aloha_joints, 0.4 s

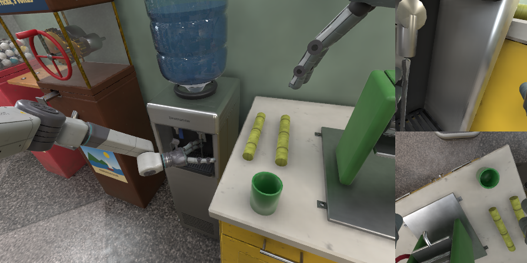R joints 99 16 -65 99 99 -115 -4, 492 6 1227, 0 0 -100, 0 100 0, 126, tips 0 -75 146, 12 74 147, -12 74 147. L joints 43 60 -86 60 -126 -50 -57, 598 421 789, 90 -42 -6, -41 -89 19, 126, tips 0 75 146, 12 -73 147, -12 -74 147. Torso joints 292. Camera 208 -27 1351, 50 62 -61, 73 -68 -9
[0.753, 1.053, -1.497, 1.045, -2.204, -0.868, -0.991, 1.00, 0.000, 0.075, 0.146, 0.012, -0.073, 0.147, -0.012, -0.074, 0.147, 1.735, 0.278, -1.131, 1.728, 1.734, -2.007, -0.065, 1.00, 0.000, -0.075, 0.146, 0.012, 0.074, 0.147, -0.012, 0.074, 0.147, 0.292]

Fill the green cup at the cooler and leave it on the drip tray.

[0.635, 1.214, -1.525, 1.312, -2.069, -0.937, -1.212, 1.00, 0.000, 0.075, 0.145, 0.012, -0.077, 0.146, -0.012, -0.074, 0.147, 1.733, 0.284, -1.130, 1.736, 1.735, -2.007, -0.062, 1.00, 0.000, -0.075, 0.146, 0.012, 0.074, 0.147, -0.012, 0.074, 0.147, 0.293]
